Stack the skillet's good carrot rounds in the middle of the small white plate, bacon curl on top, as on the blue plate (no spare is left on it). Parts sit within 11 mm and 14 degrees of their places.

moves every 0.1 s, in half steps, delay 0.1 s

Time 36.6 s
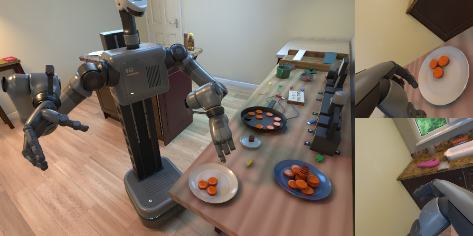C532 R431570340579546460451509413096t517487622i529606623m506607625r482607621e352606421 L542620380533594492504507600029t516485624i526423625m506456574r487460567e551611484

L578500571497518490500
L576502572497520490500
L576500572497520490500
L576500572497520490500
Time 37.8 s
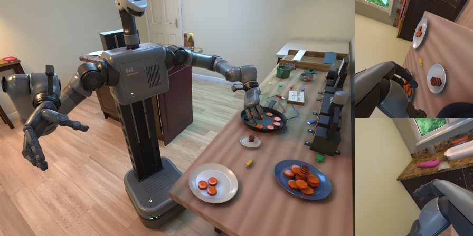C532 R431570340579546460451509413096t517487622i529606623m506607625r482607621e352606421 L588620431544583464550511586028t516484624i526423625m506456574r487460567e556592550

L548504595496518493500
L546510596494516494500
L543516591495514496500
L537526576498512497500
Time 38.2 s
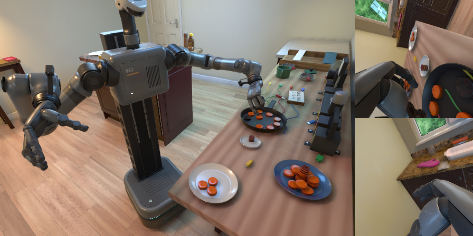C532 R431570340579546460451509413096t517487622i529606623m506607625r482607621e352606421 L598620451543578455561512579028t516484624i526423625m506456574r487460567e546593562

L527534556499510498500
L514532531500506500500
L505524513500504500500
L500514504
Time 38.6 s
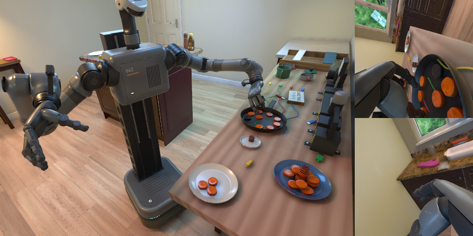C532 R431570340579546460451509413096t517487622i529606623m506607625r482607621e352606421 L603626461542577451566512574028t516484624i526423625m506456574r487460567e540598564

hold
L500502500
hold
hold
L502508499
